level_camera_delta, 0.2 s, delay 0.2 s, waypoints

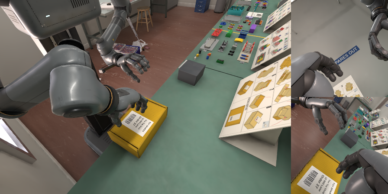R -81 353 256, 0 100 0, 58 0 81, 62, tips 17 8 124, 27 86 125, 6 86 125, -16 86 121. L -49 364 465, 66 47 -59, -36 88 30, 62, tips 16 -8 124, 27 -86 125, 6 -86 125, -16 -87 121. Base. Camera 1347, -5 73 68, 100 6 0

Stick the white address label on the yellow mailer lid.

done
